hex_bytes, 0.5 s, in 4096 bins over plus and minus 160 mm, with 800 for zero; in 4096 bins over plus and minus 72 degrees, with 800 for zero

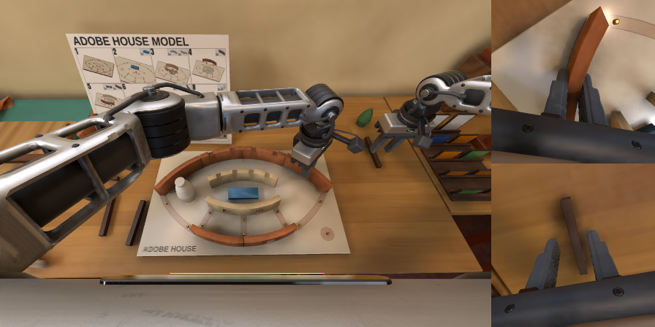R 405 468 347, 0 100 0, -100 0 -1, 34. L 170 459 265, 13 98 -12, -67 0 -74, 13. Base. Head 0 58. Camera 514, 0 85 53, 100 0 0

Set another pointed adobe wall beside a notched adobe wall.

800800800800800800B1D7E67F7880800800800FFF800800800800800
